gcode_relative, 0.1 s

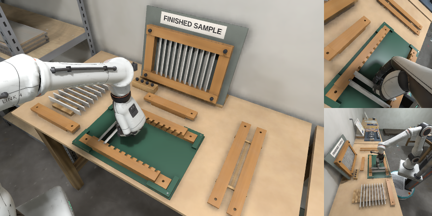R 478 249 50, -25 52 -81, 34 -74 -58, 0, tips 21 56 176, 33 77 178, 8 77 178, -15 61 79, -31 59 72. Base. Camera 283 -320 736, 40 58 -71, 82 -57 0

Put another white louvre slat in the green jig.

G91 G1 X-1.4 Y2.0 Z-3.0 A0.1 B-0.1 C-0.1 S0.0
